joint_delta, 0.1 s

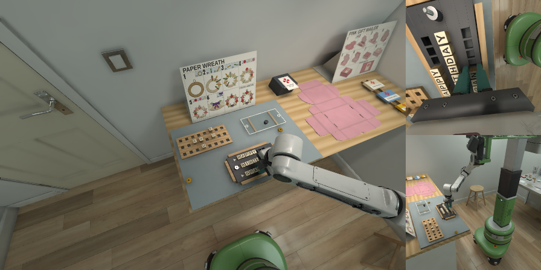R joints 104 59 -137 132 36 -84 -45, 571 -131 59, 0 0 -100, -100 0 0, 18. Torso joints 586. Base. Head -20 61. Camera 504 172 670, 46 -17 -87, -34 -94 0

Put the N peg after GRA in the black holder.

R500500500500500500500516 B500500500 E501500
